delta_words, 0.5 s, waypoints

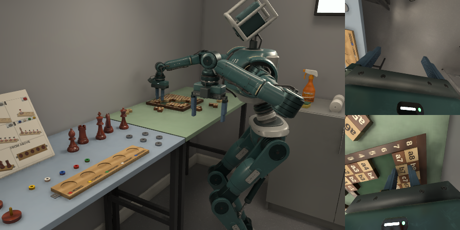R -75 533 1989, 0 100 0, -85 0 53, 28. L 140 360 1105, 0 100 -1, 84 0 -54, 110. Base. Camera 1373, 1 31 95, 100 -2 0

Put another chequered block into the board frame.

R right 0 open 15 B500500500
